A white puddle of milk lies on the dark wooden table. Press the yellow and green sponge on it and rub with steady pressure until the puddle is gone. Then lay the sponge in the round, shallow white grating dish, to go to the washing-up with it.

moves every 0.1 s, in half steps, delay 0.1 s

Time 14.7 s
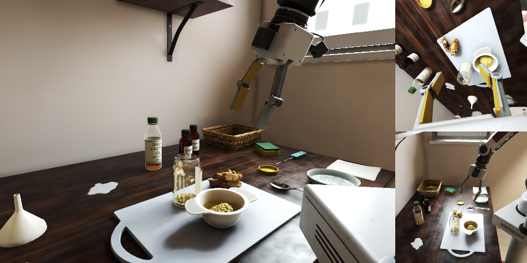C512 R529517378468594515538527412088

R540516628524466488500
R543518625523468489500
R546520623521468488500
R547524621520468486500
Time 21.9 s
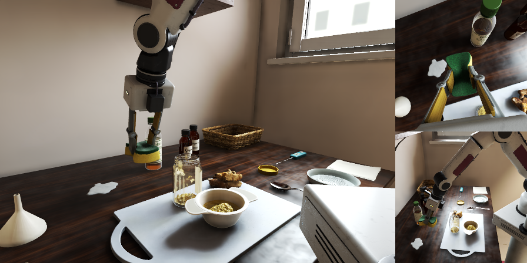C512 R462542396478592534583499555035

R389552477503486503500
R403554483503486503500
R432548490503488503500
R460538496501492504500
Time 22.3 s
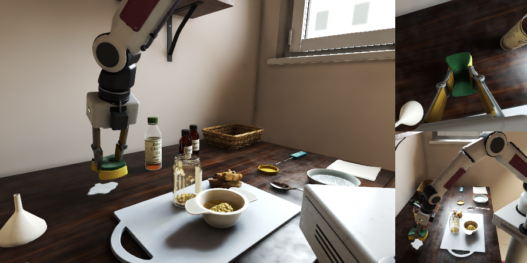C512 R443552392475591533579499562035

R483520500
R493508501500498503500
R499500501
hold
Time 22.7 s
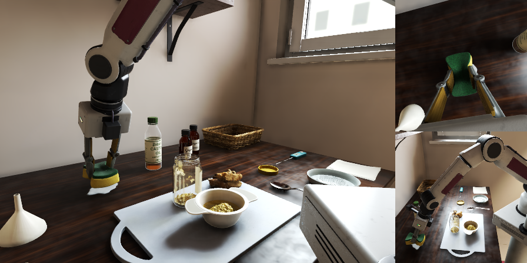C512 R439555391473591532577500564035

hold
R501520501
R501542501
R501554501
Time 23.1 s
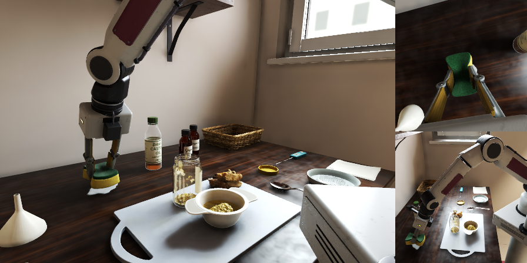C512 R439557392473591532577500564035

R499548501
R484530510
R476520521
R498514535
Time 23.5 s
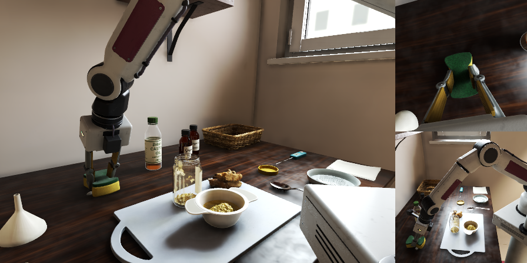C512 R438563392473591532577500564036

R528512540
R556512510
R561512469
R534510434
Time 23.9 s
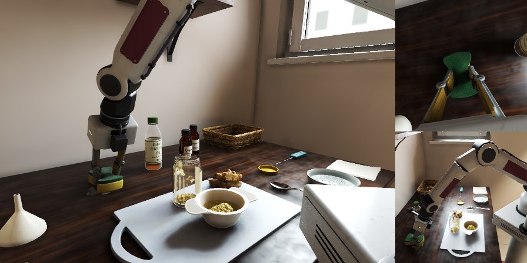C512 R442563396472590532577501564036

R492510425
R447510448
R427510487
R437510536
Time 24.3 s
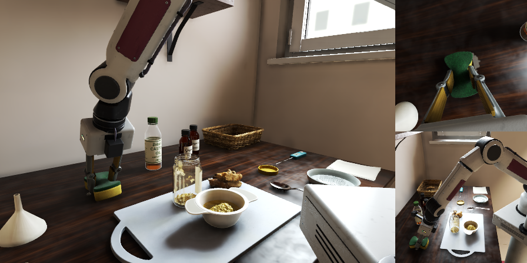C512 R440564387473590533577500564036

R466508566
R517508570
R558508552
R576510507
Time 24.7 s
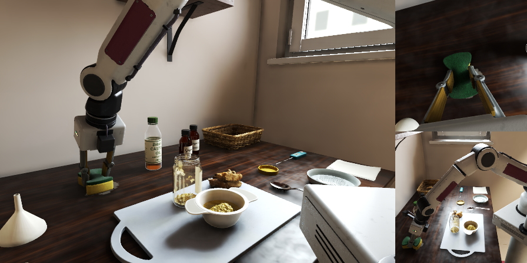C512 R435564396473591532577500564036

R571510465
R534510431
R490510423
R447510448
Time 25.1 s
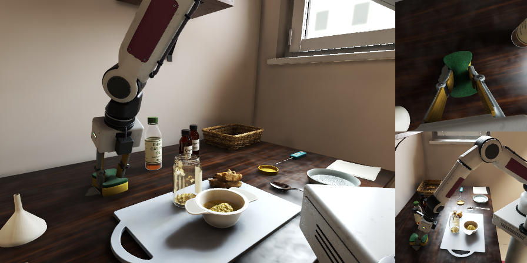C512 R444564391472590533577501564036

R427510487
R439508534
R466508566
R516508571
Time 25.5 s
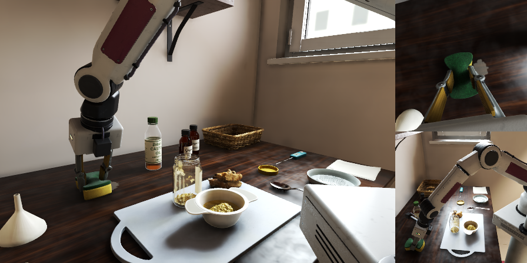C512 R434564390473591533577500564036

R557508553
R578508509
R571510465
R534510431
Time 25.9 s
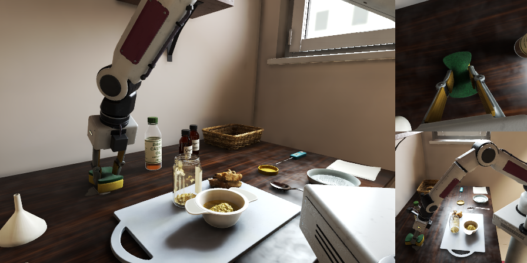C512 R442564397472590532577501564036

R490510423
R447510448
R427510487
R437508533
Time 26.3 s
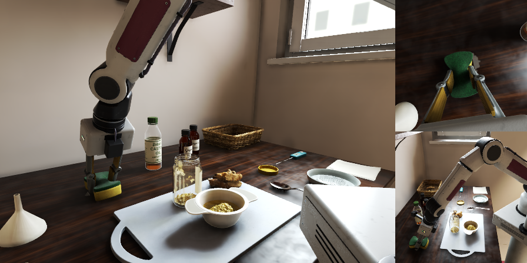C512 R440564387473590533577500564036

R468508564
R517508570
R557508553
R576508507
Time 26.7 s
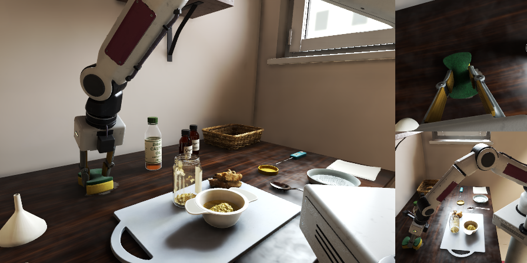C512 R435564396473591532577500564036

R571510465
R534510431
R490510423
R447510448
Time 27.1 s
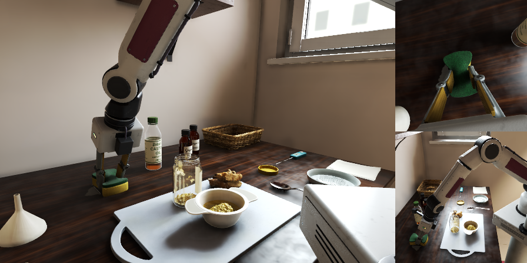C512 R444564391472590533577501564036

R427510482
R439508500
hold
hold
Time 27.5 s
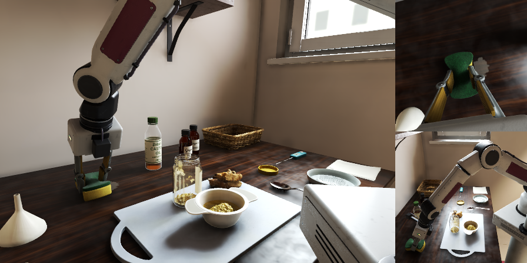C512 R435564387473591533577500564036

hold
hold
R501494501
R510476504
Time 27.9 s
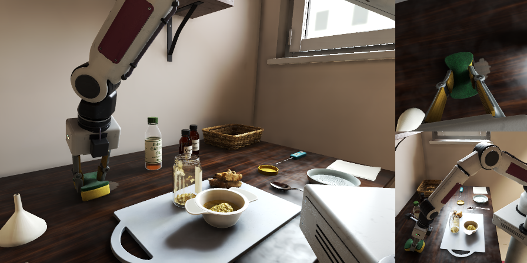C512 R434564387473591533577500564036

R535452513497508500500
R560430522499520499500
R586422531497528497500
R603426534497530497500
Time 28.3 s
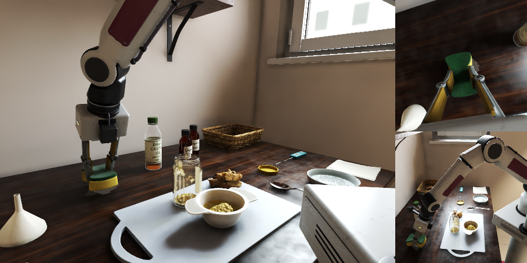C512 R441555390476591534581500558035

R614434535497530497500
R620442535497530497500
R622450532497530497500
R627454531497530497500
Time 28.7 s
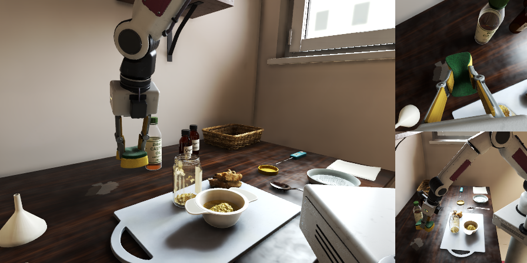C512 R461543396483592536590500543035

R628460526499530499500
R630464525499532499500
R631470524499532499500
R633474522497532497500
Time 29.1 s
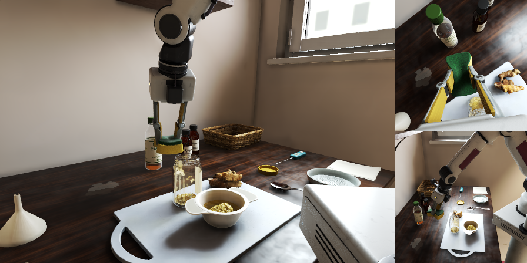C512 R484536401489592537597501525035

R633480519497530497500
R634484518497530497500
R634488515499530499500
R636492514499532499500
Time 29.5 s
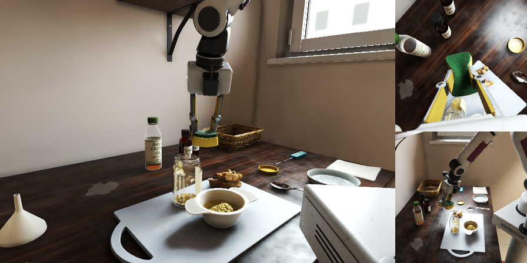C512 R508532404497593537600501506035

R634496510499532499500
R636500508499532499500
R636504505499530499500
R636508503499530499500
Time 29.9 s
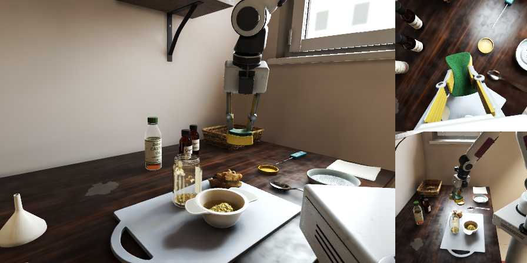C512 R532532406503593536599501487035

R636512500500530497500
R634516498500532497500
R633522497500532497500
R633526494499532499500
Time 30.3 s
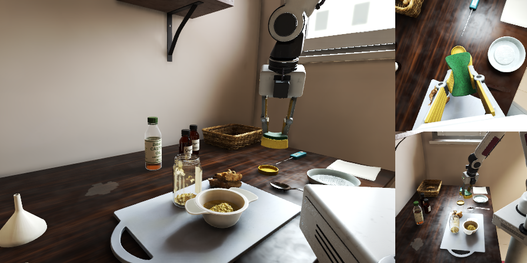C512 R557534406510593534595501469035

R630532491499532499500
R629538487500532497500
R622546485500532497500
R612550484503532497500
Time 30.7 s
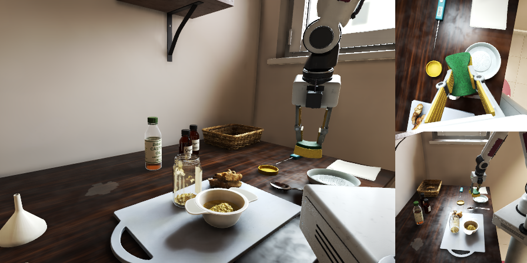C512 R580540404517593531587501451035

R585548487503526497500
R555540491503516497500
R527526496
R511516497
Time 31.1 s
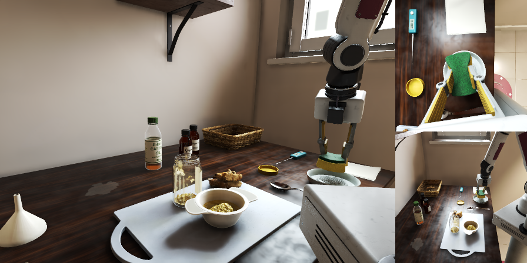C512 R595549402522593529579501439035

R503508500
hold
hold
hold
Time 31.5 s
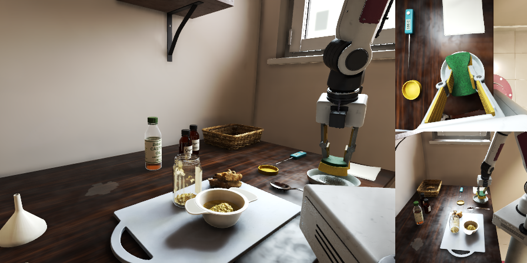C512 R596550402523593530579500439035

R499510501501502499500
R499522504
R499534504
R499538504500500500500
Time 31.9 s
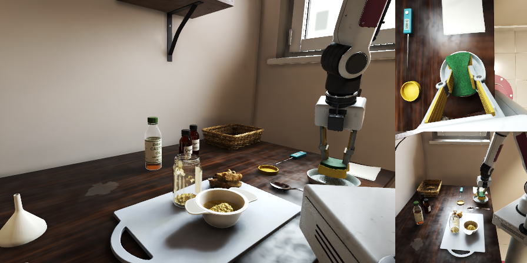C512 R595553402523593530578500438035

R499534501
R500524500
hold
hold
